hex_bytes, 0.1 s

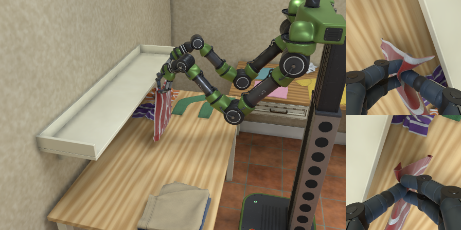R -31 771 1790, -39 91 11, 91 36 22, 0, tips 0 -4 141, 12 5 143, -12 5 144. L -85 785 1582, -39 91 11, -62 -35 70, 0, tips 0 5 142, 12 -6 144, -12 -7 144. Base. Camera 1182, -1 51 86, 100 2 0

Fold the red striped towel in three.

7E482883F7DC7EC81FFFF8008008008008008008008008007E37CD83B8137E77FBFFF800800800800800800800800800800800800
